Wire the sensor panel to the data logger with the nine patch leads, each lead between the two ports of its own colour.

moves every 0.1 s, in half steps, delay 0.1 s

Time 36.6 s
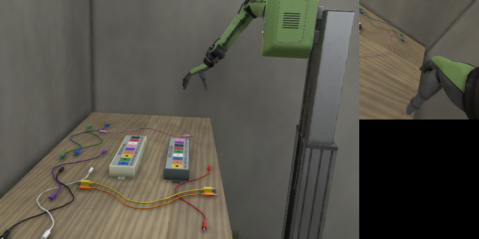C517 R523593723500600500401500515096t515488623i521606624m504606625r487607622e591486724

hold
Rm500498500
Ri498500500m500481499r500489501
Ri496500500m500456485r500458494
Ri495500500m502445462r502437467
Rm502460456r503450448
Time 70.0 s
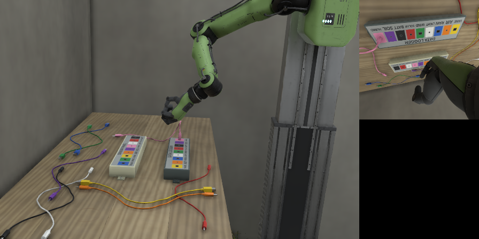C517 R486590588419510557477585452014t517527606i517568608m507543574r490540566e524518627

R478504478446528510500
R478504478446528508500
R478504478446528508500
R478504478446528506500
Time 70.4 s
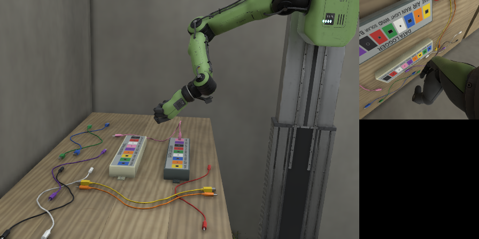C517 R482592583430529565458557429014t517527606i517568608m507543574r490540566e521515624

R478506478444528506500
R476506480444528504500
R476506480446528502500
R478504478446528502500
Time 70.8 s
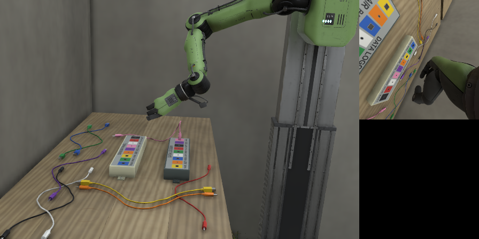C517 R477594579442553562440524424014t517527606i517568608m507543574r490540566e519511622

R478504480446530500500
R478504480446530500500
R478504480446530498500
R480502480446530496500
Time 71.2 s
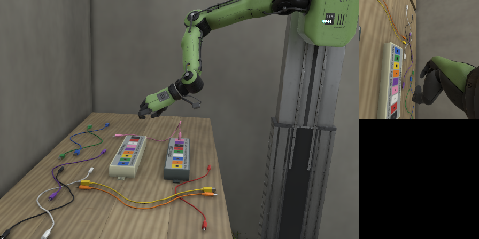C517 R472596574454575548424494436014t517527606i517568608m507543574r490540566e518509620

R480502482446530496500
R480502482446530496500
R480500480446530494500
R480500480446532492500
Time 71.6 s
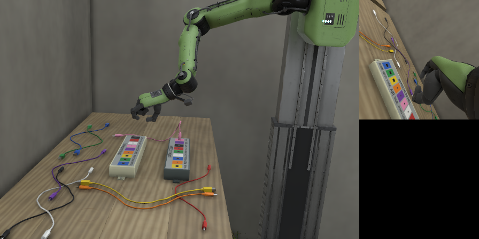C517 R468598569464590523411475461014t517527606i517568608m507543574r490540566e517507619

R480500482448532492500
R482500482448532492500
R482500482448532490500
R482500482448532488500
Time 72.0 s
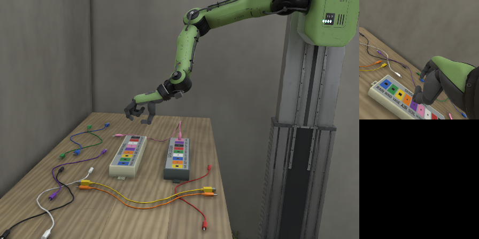C517 R464598563471595493405471495014t517527606i517568608m507543574r490540566e517508619

R482500484448532488500
R484500484452530488500
R488500486458526490500
R490500488468520492500
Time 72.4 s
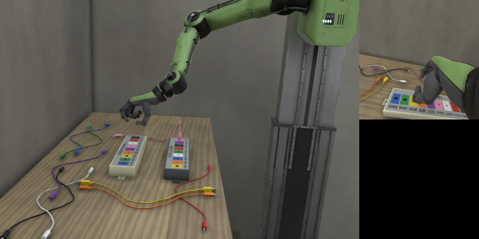C517 R460598559474589464405483527014t517527606i517568608m507543574r490540566e518510619

R492500492476516494500
R496498496486508496500
hold
R502500500500500500500
